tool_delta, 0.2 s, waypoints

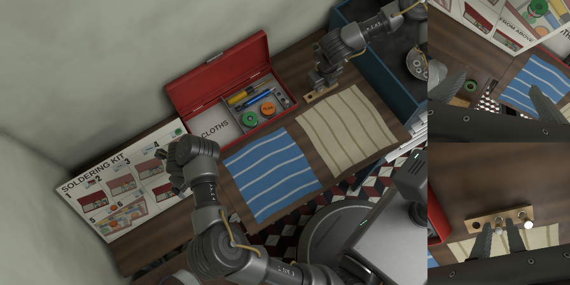R 200 1383 675, 0 100 0, 87 0 49, 25. L -211 1204 309, 0 100 0, 67 0 74, 110. Base. Camera 1428, -12 94 33, 99 13 0

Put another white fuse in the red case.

R500500500500500500500 L500500500500500500500 B500500500
